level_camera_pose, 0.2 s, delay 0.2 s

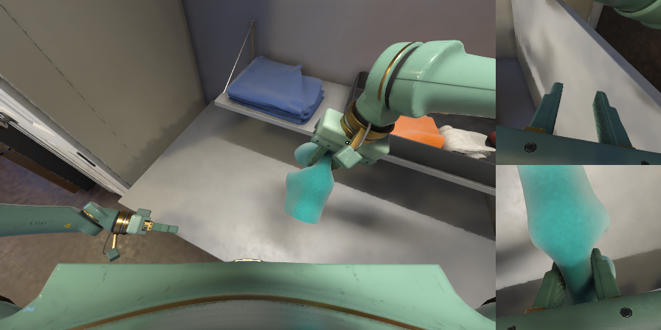R 159 326 221, -17 98 8, -91 -18 38, 28. L -241 591 148, 86 51 -1, -50 84 22, 36. Base. Head 0 56. Camera 675, 0 83 56, 100 0 0
R540582305483598508409482538028 L440648287586551499450584522036 B500500500 E500500

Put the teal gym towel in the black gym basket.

R548574306486598513425481563026 E501500
